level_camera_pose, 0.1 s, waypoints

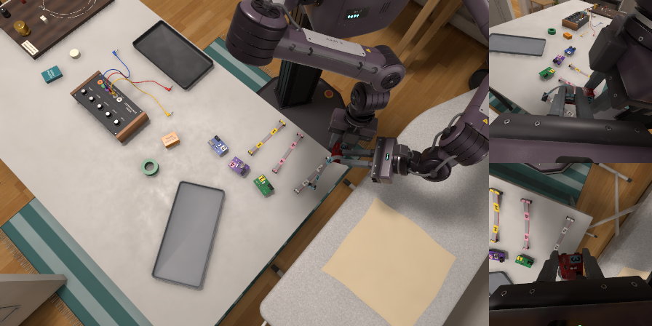R 279 857 348, -5 98 -18, 96 0 -27, 39. L 282 832 301, -82 50 26, 27 -5 96, 16. Camera 1022, 1 95 32, 100 -1 0
R570714337495598482596500473039 L571708325418550526527495596016

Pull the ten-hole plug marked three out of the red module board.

R570714337495598483596500472000 L571707326416550521527506596000
